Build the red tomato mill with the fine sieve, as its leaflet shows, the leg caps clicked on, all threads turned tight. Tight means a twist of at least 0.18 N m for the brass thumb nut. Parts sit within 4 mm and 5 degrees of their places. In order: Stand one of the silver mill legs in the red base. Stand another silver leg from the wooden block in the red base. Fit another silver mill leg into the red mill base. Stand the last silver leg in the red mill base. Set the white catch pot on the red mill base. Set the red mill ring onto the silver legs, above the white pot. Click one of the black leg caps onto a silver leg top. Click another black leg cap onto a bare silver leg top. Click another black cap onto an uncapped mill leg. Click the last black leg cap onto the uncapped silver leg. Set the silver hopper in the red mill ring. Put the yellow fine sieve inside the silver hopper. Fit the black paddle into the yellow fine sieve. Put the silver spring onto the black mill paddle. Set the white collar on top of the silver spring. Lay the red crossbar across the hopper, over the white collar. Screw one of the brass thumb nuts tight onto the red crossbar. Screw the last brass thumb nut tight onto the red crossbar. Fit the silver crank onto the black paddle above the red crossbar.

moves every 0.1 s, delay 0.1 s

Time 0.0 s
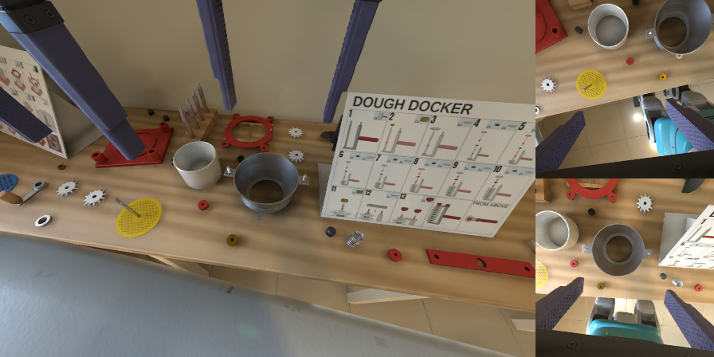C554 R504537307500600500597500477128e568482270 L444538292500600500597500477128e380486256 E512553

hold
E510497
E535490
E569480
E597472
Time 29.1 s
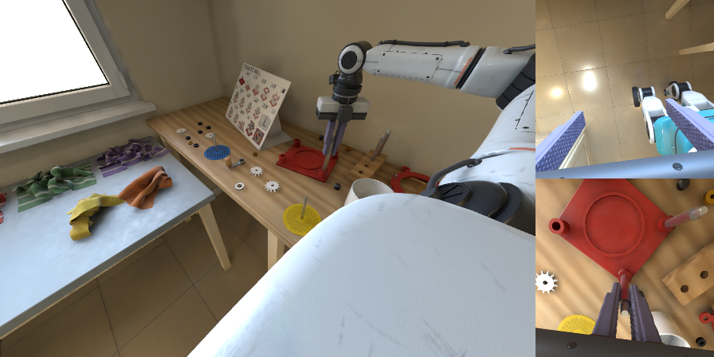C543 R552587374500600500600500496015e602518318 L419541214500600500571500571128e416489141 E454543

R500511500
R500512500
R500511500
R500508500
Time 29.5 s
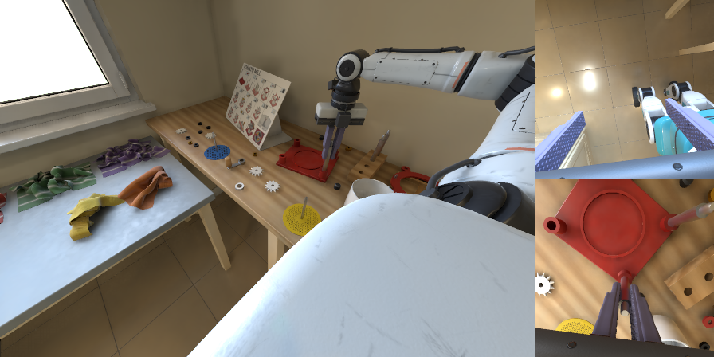C543 R552592374500600500600500496015e602519318 L419541214500600500571500571128e416489141 E454543

R500505500
hold
R500501500
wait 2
R500501500500500500519
hold
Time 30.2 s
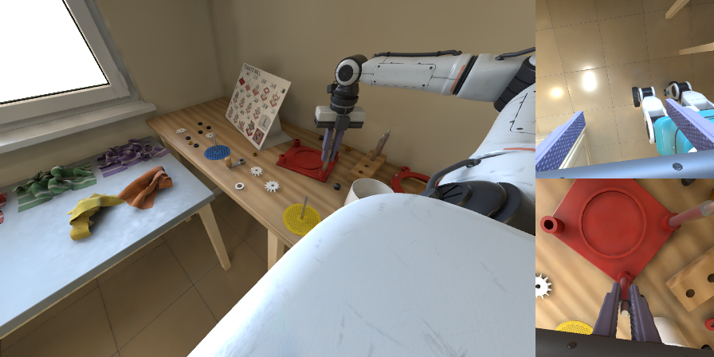C543 R552593374500600500600500496015e602519318 L419541214500600500571500571128e416489141 E454543

hold
hold
hold
hold
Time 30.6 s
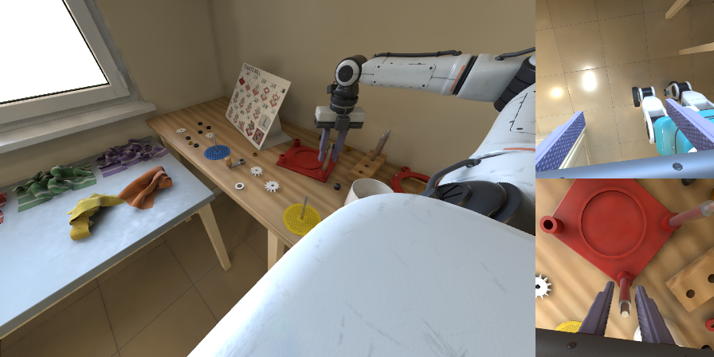C543 R552594374500600500600500496034e602519318 L419541214500600500571500571128e416489141 E454543

R500491500
R500477500
R500465500
R500460500
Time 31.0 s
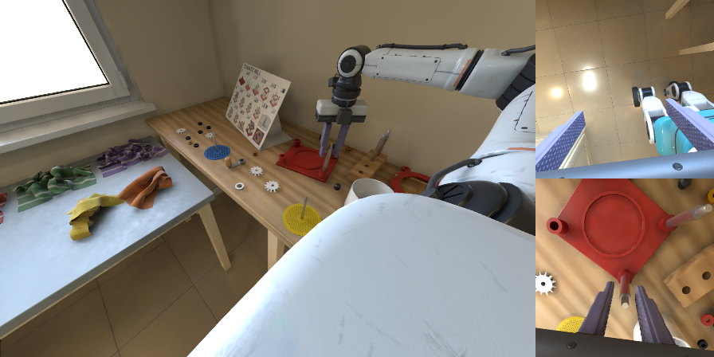C543 R552584374500600500600500496034e602518318 L419541214500600500571500571128e416489141 E454543

R508461503
R523467507499499500500
R538478512500498500500
R550492516
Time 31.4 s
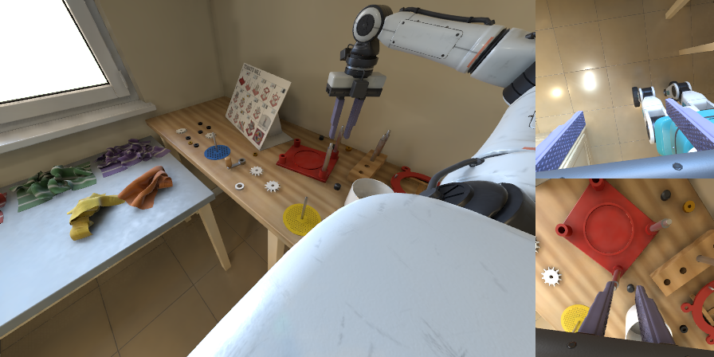C543 R562570377500600500600500498034e603515316 L419541214500600500571500571128e416489141 E454543

R557501518500499500500
R559504519500499499500
R556504519500499499500
R551503517500499499500
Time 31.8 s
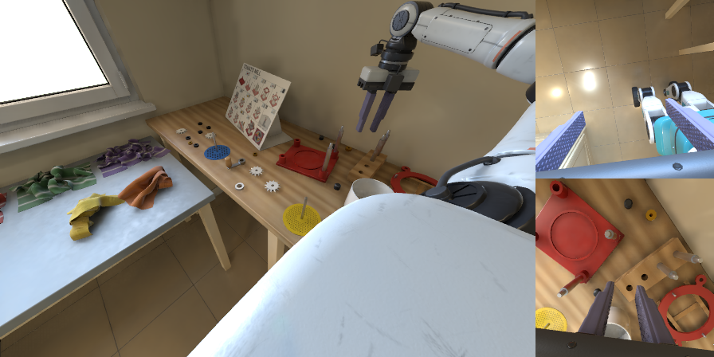C543 R587571385499600500600501499034e605515313 L419541214500600500571500571128e416489141 E454543

R544503514
R535503511501499499500
R523502508
R510501504
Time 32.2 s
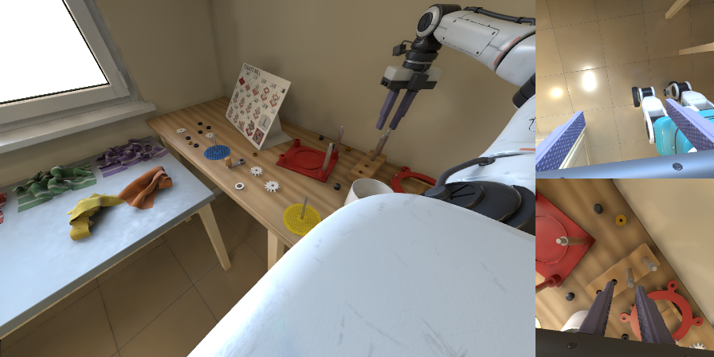C543 R602572389499600500600501500034e604517315 L419541214500600500571500571128e416489141 E454543

hold
R499500501500500499500
R500500500
hold
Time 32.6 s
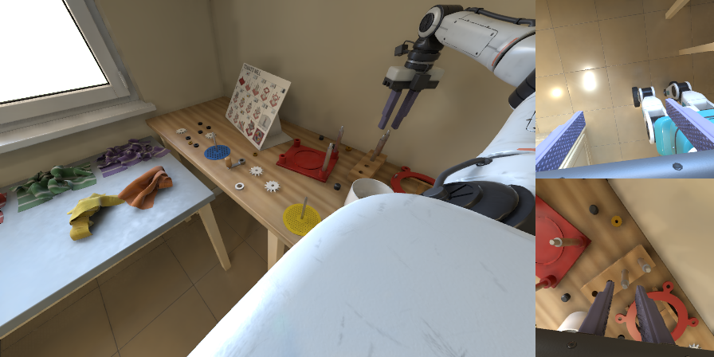C543 R603572389500600500600500500034e604517315 L419541214500600500571500571128e416489141 E454543

hold
R500513499
R500526498
R500531499
